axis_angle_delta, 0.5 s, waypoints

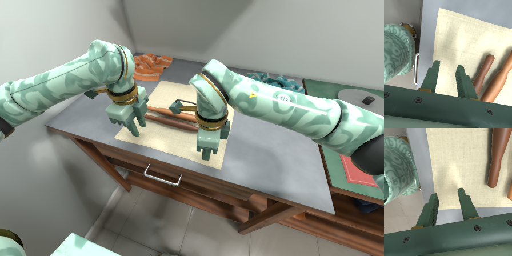R 456 56 820, 0 -1 -100, 99 15 0, 36. L 461 276 826, 0 0 -100, 100 -1 0, 30. Base. Head 18 50. Camera 224 24 1189, 61 20 -77, 31 -95 0

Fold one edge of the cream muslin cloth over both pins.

right position: -0.5 1.7 -1.2; rotation: 0.04 0.03 -1.00 8.6
left position: -1.2 1.1 -1.4; rotation: 0.22 0.97 0.04 0.1
